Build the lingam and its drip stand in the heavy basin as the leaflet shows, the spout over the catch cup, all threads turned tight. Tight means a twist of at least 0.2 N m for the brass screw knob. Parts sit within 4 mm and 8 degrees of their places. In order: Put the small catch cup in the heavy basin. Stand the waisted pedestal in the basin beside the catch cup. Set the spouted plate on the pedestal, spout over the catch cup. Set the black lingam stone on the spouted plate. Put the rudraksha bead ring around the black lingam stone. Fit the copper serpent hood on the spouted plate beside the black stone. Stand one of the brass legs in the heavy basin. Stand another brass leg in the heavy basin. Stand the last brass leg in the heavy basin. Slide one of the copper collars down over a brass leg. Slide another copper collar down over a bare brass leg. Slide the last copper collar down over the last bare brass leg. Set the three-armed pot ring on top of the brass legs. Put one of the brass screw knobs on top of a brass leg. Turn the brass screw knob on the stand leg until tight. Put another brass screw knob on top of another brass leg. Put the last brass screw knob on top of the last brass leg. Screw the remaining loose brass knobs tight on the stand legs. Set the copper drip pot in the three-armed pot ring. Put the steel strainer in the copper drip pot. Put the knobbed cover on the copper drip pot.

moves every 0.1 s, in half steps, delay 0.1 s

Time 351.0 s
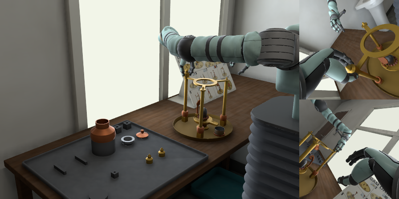C521 R606613651433571479429430493044t512511605i520568606m506567605e708557648 L543612626500600500414500450021t514478604i520443605m505445605e536565545

L501496494499446503500t500502500i500498500m500498500
L500496493500418500500t500502500i500497500m500497500e446484435
L498498494502404499500t500503500m500497500
L501498497502400499500t500503500m500497500
L504496500502400499500i500499500
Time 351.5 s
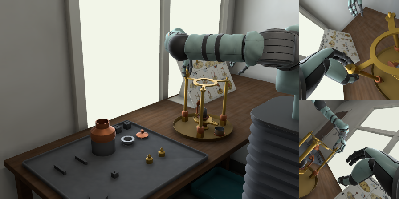C521 R605613651433571479429430493044t512511605i520568606m506567605e708557648 L542612626499600499460499408028t513481604i520440605m505441605e528561534

L503496498502400499500i500499500m500498500
L501496497502400499500t499501500
L502496499500400500500
L499496498501400502500
L499496498501400502500
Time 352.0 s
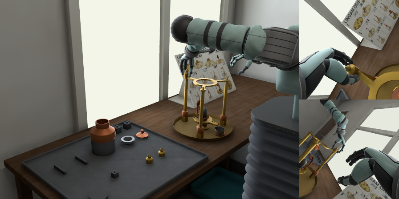C521 R606613651433571479429430493044t512511605i520568606m506567605e708557648 L543612626501600499552499414031t513483604i520439605m505439605e529546537

L499494498499398503500
L501494497499398503500
L501496497498404501500t500495500i500504500m501503500
L502496496498418501500i500505500m501504500
L502496496498440501500t500495500i500505500
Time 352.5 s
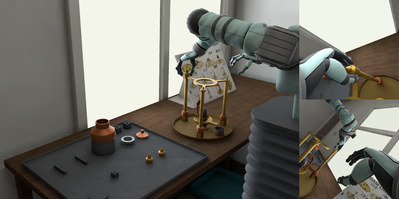C521 R606613651433571479429430493044t512511605i520568606m506567605e708557648 L542612626501600501599499490028t512481604i520441605m505440605e544543553

L502496496498470501500t500501500i500505500m500504501
Lm500504501
L500496496t501497500i500501500m500499500
Lt501490498i499501499m500501498
L501498497500510500500t502486497i499503499m500503498
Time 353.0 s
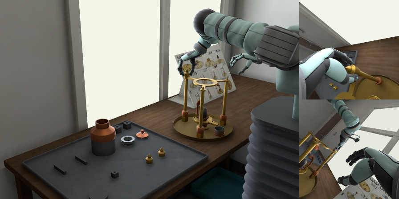C521 R605613651433571479429430493044t512511605i520568606m506567605e708557648 L542612626500600500600500510023t512480605i520445606m506444605e551544558

L501498497500536500500i499505499
L500496496500562500500t501489497i499507498m500505499e454494465
L500498496500584500500t500491498m500504499
L500498496499596498500t500489497
L500498496499600498500e437516436
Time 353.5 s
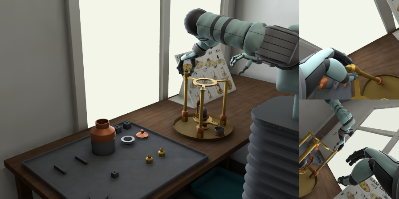C521 R606613651433571479429430493044t512511605i520568606m506567605e708557648 L543612626500600500591500458020t513477604i520444605m506445605e542543551

L501498497502600499500
L501498497502600499500
L500498496501602497500
L500498496501602497500
L501498497502600499500
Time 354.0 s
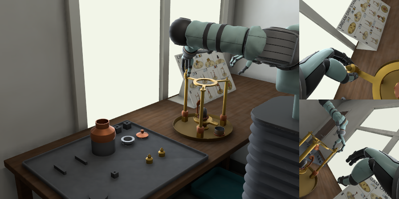C521 R606613651433571479429430493044t512511605i520568606m506567605e708557648 L543612626500600499518499402019t513477604i520444605m506445604e528548535

L499498498502598499500
L499496498501600497500
L499496498501602497500t499489497
L501498497501596497500t499493498i500504499m500502499
L503498498501582497500t500499500i500501500m500501500
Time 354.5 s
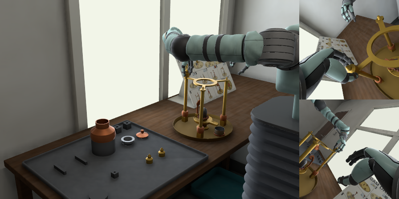C521 R605613651433571479428430493044t512511605i520568606m506567605e708557648 L542612626499600499431499428020t513477604i520444605m506445605e530562537

L505496497502550499500t500501500i500499500m500499500
L504496495500494500500t500501500i500498500m500498500e499512498
L501496494498446501500t500502500i500498500m500497500e463510453
L498498494500418500500t500502500i500497500m500497500
L498498494500404500500t500504500i500497500m500497500
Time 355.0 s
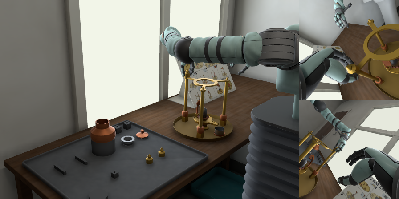C521 R606613651433571479429430493044t512511605i520568606m506567605e708557648 L543612626499600499429499429025t513479604i520442605m506442605e533565541

L502496496502400499500t500503500
L504496500502400499500
L504496500502400499500i500499500m500499500
L502496499502400499500
L499496498501400502500m500499501
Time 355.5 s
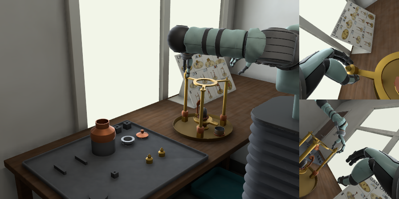C521 R606613651433571479429430493044t512511605i520568606m506567605e708557648 L543612626501600499516499401031t513482604i520439605m506440605e526554533

L498496497501400502500
L498496497501400502500e546474561
L499496498498398501500
L501496497498398501500
L501496497498404504500t500496500i500505500m500505500
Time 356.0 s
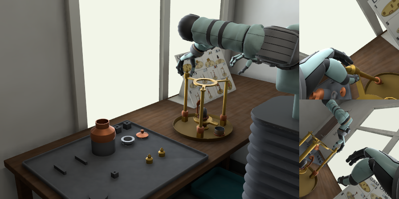C521 R606613651433571479429430493044t512511605i520568606m506567605e708557648 L543612626501600501590499457031t513482604i520439605m506439606e536547546

L501494497497418502500t500495500m500506500
L502494496498440501500i500505500m500506500
L501496494498470501500t500499500i500501500m500501500
Lt500495499i500502500m500502499
Lt501491498i499504499m499504498
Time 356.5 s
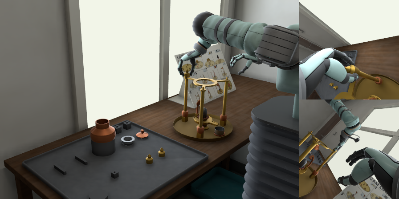C521 R606613651433571479429430493044t512511605i520568606m506567605e708557648 L543612626500600500599500510023t513479605i520444605m506444606e550546558

Lt501489497i499505498m499506497
hold
L501496497500510500500t500493498i500503499m500505498
L501496497500536500500i500503500m500505499
L500496496500562500500
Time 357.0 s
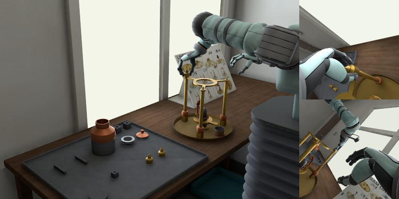C521 R606613651433571479429430493044t512511605i520568606m506567605e708557648 L543612626500600499600500503019t513477604i520445605m505445605e550546558

L498496494502584499500
L498498494502596499500t499491498m500505498
L500498496500600500500t499490498i499504499m500506498e440516436
L501498497499600498500t499489498
L501498497501600497500t499489497
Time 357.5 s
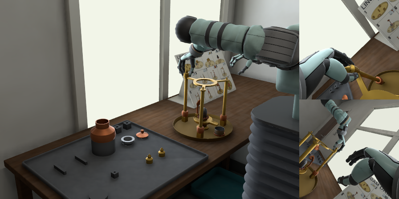C521 R606613651433571479429430493044t512511605i520568606m506567605e708557648 L543612626499600499569500427019t514477604i520446605m505445605e534548543

L500498496502602499500t498489497
L500498496502600499500
L498498497501600497500
L496498498501600497500
L499498498501600497500
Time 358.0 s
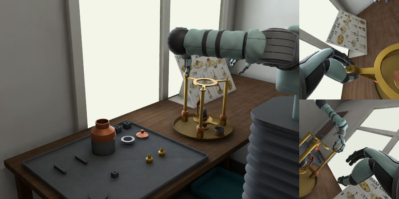C521 R606613651433571479429430493044t512511605i520568606m506567605e708557648 L543612626499600499480499402019t513477604i520446605m505445605e526556532

L501498497501600497500
L501498497501596497500t499494498i500503499m500504498
L502498499502584499500t500499500i500501500m500501500
L503498498502552499500t500501500i500499500m500499500
L504496495500494500500t500501500i500498500m500498500
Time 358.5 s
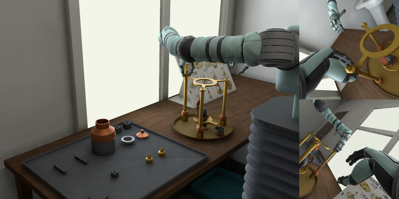C521 R606613651433571479429430493044t512511605i520568606m506567605e708557648 L542612626500600501414500450020t514478604i520445605m505445605e536565545

L501496494498444501500t499501500i500497500m500497500
L498498494500416500500t499502500i500497500m500497500e449484438
L500498496502404499500t500504500i500495500m500495500
L502496496502400499500t500504500
L503496498502400499500m500498500
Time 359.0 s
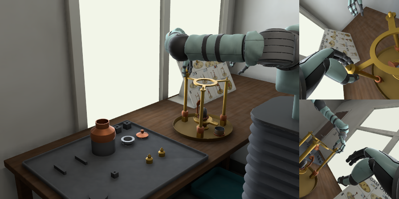C521 R605613651433571479429430493044t512511605i520568606m506567605e708557648 L542612626499600499460499408029t513481604i520440605m505439606e528561534

L503498498502400499500t499501500
L503496498502400499500
L502496499502400499500
L499496498500400500500
L498496497499400503500
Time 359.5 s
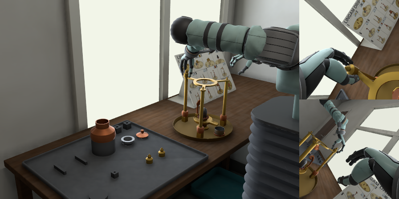C521 R606613651433571479429430493044t512511605i520568606m506567605e708557648 L543612626501600500552499415032t513483604i520439605m505438606e529548537

L498496497499400503500
L501496497499398503500e571482571
L502496496498404501500t500495500i500504500m500505500
L503496498498418501500i500505500
L502498496498440501500t500495500m500506500
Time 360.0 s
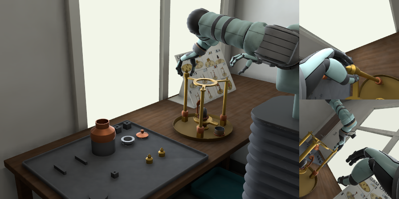C521 R606613651433571479429430493044t512511605i520568606m506567605e708557648 L542612626501600501599499490028t513481604i520441605m505441606e544543553

L501496494498470501500t500496500i500505500m500505500
Lt500498499i500501500m500502499
L500496496500498500500t501493498i500502499m500503498
Lt501488497i499504499m500505498
Lm500505498
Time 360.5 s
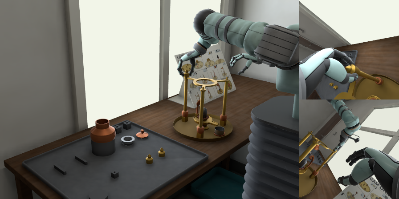C521 R605613651433571479429430493044t512511605i520568606m506567605e708557648 L542612626500600500599500511021t513478604i520444605m505444605e551544559

Lt501489497i499506499m500506498
Lt501489497
L502496496
Li499506498
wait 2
L501496497500528500500
L501496497500560500500
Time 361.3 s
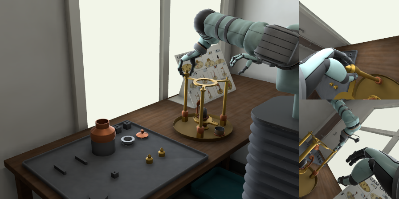C521 R606613651433571479429430493044t512511605i520568606m506567605e708557648 L543612626500600500599500510020t513477604i520444605m505445605e551544559

L500496496500580500500
L498496494502592499500
L500496496501598497500
L501498497499600498500
L501496497502600499500e452522440
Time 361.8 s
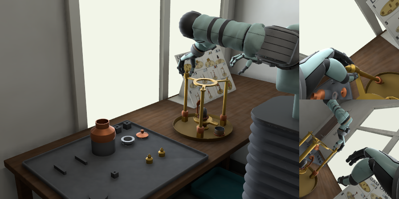C521 R605613651433571479429430493044t512511605i520568606m506567605e708557648 L543612626500600499579499439020t513477604i520444605m505445605e535545545

L501496497502602499500
L500496496501602497500
L498498497501600497500
L498498497502598499500
L499496498502600499500
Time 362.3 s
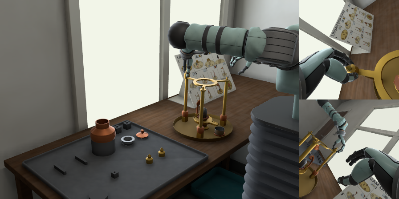C521 R606613651433571479429430493044t512511605i520568606m506567605e708557648 L543612626499600499495499400020t513477604i520444605m505445605e526552533

L499496498501600497500
L501496497501598497500t499491498i500505499m500504499
L502496496501586497500t500497500i500502500m500501500
L505496497499564498500t500501500i500499500m500499500
L504496495499512498500t500501500i499499500m500499500e517510520
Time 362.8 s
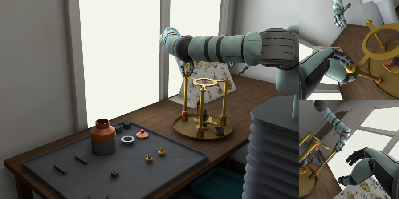C521 R606613651433571479428430493044t512511605i520568606m506567605e708557648 L542612626500600500418500442020t514477604i520444605m505445605e535564543

L501498494500458500500t499502500i500498500m500498500
L498498494500424500500t499502500i500497500m500497500
L498498494500406500500t500503500i500497500m500496500
L502496496500400500500
L504496500502400499500t500502500i500498500m500498500
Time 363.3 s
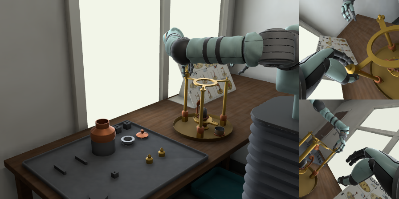C521 R605613651433571479429430493044t512511605i520568606m506567605e708557648 L542612626499600499447499415027t513481605i520441605m505441605e529564535

L504496500502400499500
L503496498502400499500m500499500
L499498498500400500500
L498496497501400502500
L498496497501398502500
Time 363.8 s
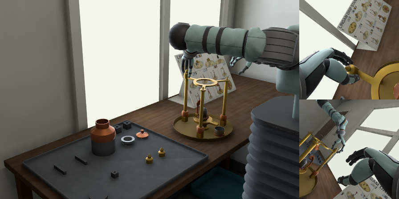C521 R606613651433571479429430493044t512511605i520568606m506567605e708557648 L543612626501600499538499408031t513482605i520439605m505439605e528552535

L499496498499398503500t499501500
L499496498499400503500e565480572
L501496497499402503500t500497500i500503500m500503500
L501496497498414501500t500494500i500505500m500505500
L501496494498430501500i500505500m500505500
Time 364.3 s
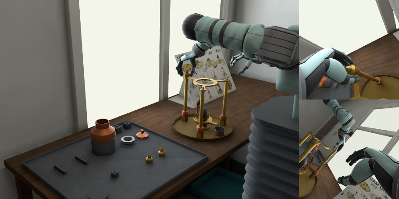C521 R606613651433571479429430493044t512511605i520568606m506567605e708557648 L543612626501600501597500477031t513482605i520439605m505439605e542546552

L501494494498460501500t500495500i500505500m500505500
Lt500497499i500501499m500501499
L501496497498498501500t501493498i499502499m500502498
L500496496t501490497i499503499m500503498
L501496497500500500500
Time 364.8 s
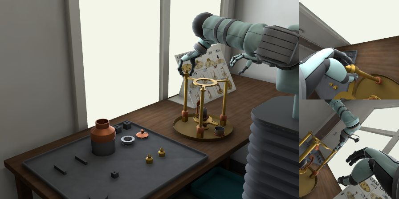C521 R605613651433571479429430493044t512511605i520568606m506567605e708557648 L543612626500600500599500510022t512478604i520444605m505444605e550547558

L501496497t501491498i500506499m500505499
Lt501491498
L500496496500504500500t501490498m500506499
L500496496500528500500t501489497
L501496497500556500500t501488497i499506498
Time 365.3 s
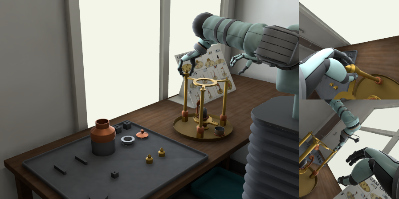C521 R606613651433571479429430493044t512511605i520568606m506567605e708557648 L543612626500600500600500509020t513477604i520444605m505445605e550547558

L500498496500580500500m500505498
L500498496501594497500
L500498496501598497500
L500498496502600499500e447520439
L502498496502600499500
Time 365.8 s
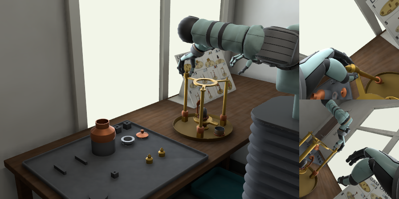C521 R606613651433571479429430493044t512511605i520568606m506567605e708557648 L543612626500600499579500439019t513477604i520444605m505445605e534549544

L502498496500600500500
L501496497502602499500
L498496497501600497500
L498496497501600497500
L499496498501600497500
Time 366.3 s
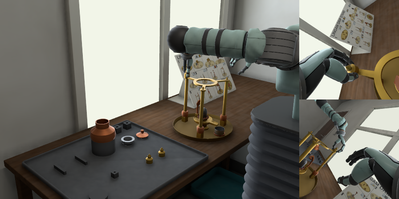C521 R606613651433571479429430493044t512511605i520568606m506567605e708557648 L543612626499600499495499400019t513477604i520444605m505445605e526555532

L501496497501600497500
L502498499501598497500t500491498i499505499m500503499
L503498498501586497500t500497500i500502500m500501500
L504496495502566499500t500501500i500499500m500499500
L502496496500512500500t500501500i500499500
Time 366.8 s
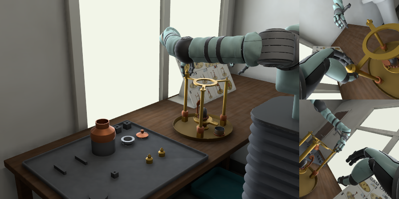C521 R606613651433571479428430493044t512511605i520568606m506567605e708557648 L542612626500600500418500442020t514477605i520444605m505445605e535565543

L502498496498458501500t499502500i500498500m500498500
L500498493500422500500t499502500i500497500m500497500e447490439
L500496493502406499500t500503500i500496500m500496500
L502496496502400499500i500498500
L503496498502400499500t500502500m500497500
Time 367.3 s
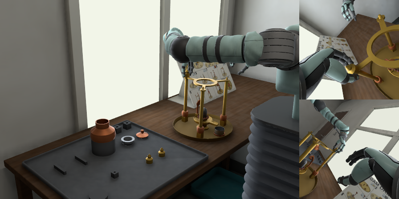C521 R605613651433571479429430493044t512511605i520568606m506567605e708557648 L542612626499600499447499415027t513481605i520440605m505442605e528562535

L503498498502400499500
L502498499500400500500i500499500
L500496500500400500500
L499494498501400502500
L499496498501400502500
